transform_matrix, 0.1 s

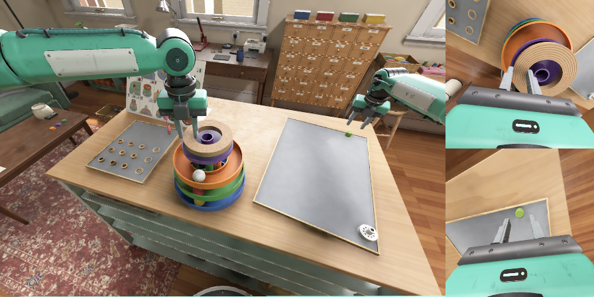R 753 -568 79, 12 -5 -99, -50 -87 -2, 42. L 522 93 228, 0 1 -100, 1 -100 -1, 29. Base. Camera 138 -2 559, 70 0 -71, 0 -100 0
right matrix: 0.858 -0.499 0.125 0.753 -0.497 -0.867 -0.048 -0.568 0.132 -0.020 -0.991 0.079; gripper: 0.042
left matrix: 1.000 0.014 0.001 0.522 0.014 -1.000 0.013 0.093 0.001 -0.013 -1.000 0.228; gripper: 0.029
base: 0.000 0.000 0.000

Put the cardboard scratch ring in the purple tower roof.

right matrix: 0.857 -0.498 0.132 0.754 -0.496 -0.867 -0.056 -0.568 0.143 -0.017 -0.990 0.072
left matrix: 1.000 0.014 0.001 0.522 0.014 -1.000 0.012 0.094 0.002 -0.012 -1.000 0.228; gripper: 0.024
